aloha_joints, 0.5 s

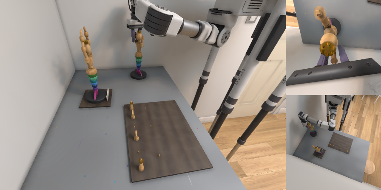R joints -27 101 77 111 76 97 161, 629 -227 245, 0 -1 -100, 92 40 0, 31. Torso joints 676. Base. Camera 679 697 495, -9 -79 -60, -100 9 3
[-0.464, 1.758, 1.351, 1.930, 1.319, 1.698, 2.802, 0.28, 0.676, 0.000, 0.000, 0.000]

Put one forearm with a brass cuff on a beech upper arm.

[-0.465, 1.847, 1.269, 1.847, 1.220, 1.764, 2.680, 0.28, 0.676, 0.000, 0.000, 0.000]
